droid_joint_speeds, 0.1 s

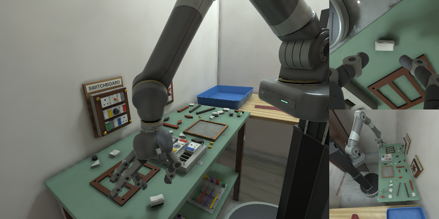R joints -22 45 -3 102 -5 36 -8, 587 181 915, 3 1 -100, 97 26 4, 53, tips 0 -39 176, 30 124 157, 0 37 178, -30 125 157. Torso joints 870. Base. Camera 532 603 1291, 2 -94 -33, -100 0 -8

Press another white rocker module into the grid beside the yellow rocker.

[0.00, 0.05, 0.00, -0.03, 0.01, -0.02, 0.01, 0.65, 0.000, 0.000, 0.000, 0.000, 0.000, 0.000, 0.000, 0.000, 0.000, 0.000, 0.000, 0.000, 0.000, 0.000, 0.000, 0.00]
